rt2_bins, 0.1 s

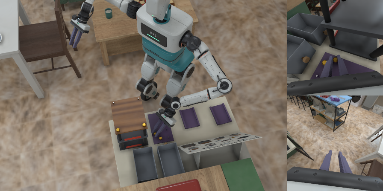R 473 -406 324, 64 -6 -77, -9 -100 0, 28. L 523 315 27, 63 -11 -77, -17 -98 0, 20. Base. Camera 1153 812 1819, -38 -35 -85, -64 77 -3

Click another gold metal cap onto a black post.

0 128 128 128 128 128 128 200 128 128 136 128 128 128 255 128 128 128
